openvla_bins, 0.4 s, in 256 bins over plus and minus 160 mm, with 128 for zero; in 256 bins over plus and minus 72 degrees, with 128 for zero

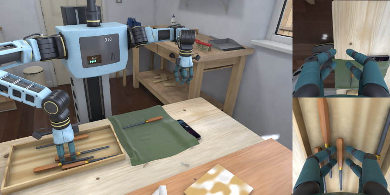R -290 211 747, -1 88 47, -39 -43 81, 23, tips 19 -19 131, 19 19 132, -19 19 131, -19 -20 131. L 190 -89 1049, -1 88 47, 41 43 -80, 22, tips 19 19 131, 19 -19 131, -19 -19 131, -19 19 131. Base. Camera 561, 1 -88 -47

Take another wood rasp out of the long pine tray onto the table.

128 128 128 128 128 128 27 128 132 128 128 123 128 128 123 128 128 133 128 128 128 128 128 128 128 52 128 128 128 128 128 128 128 128 128 128 128 128 128 128 128
